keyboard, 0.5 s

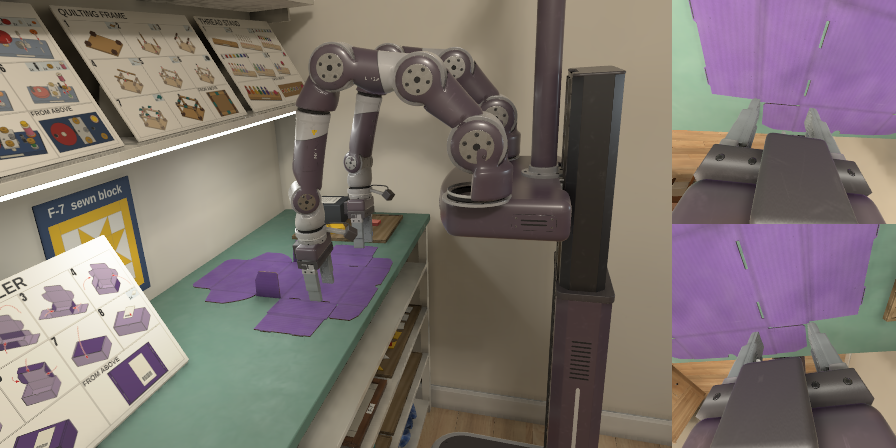R 40 497 1357, 0 99 -13, 35 12 93, 65. L -71 496 1069, 8 99 10, 35 -12 93, 66. Base. Camera 561, -2 31 95, 100 8 0

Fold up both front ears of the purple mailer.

R> d39 f40 s12 i2 l2 z5 L> d36 f41 s17 k2 z4
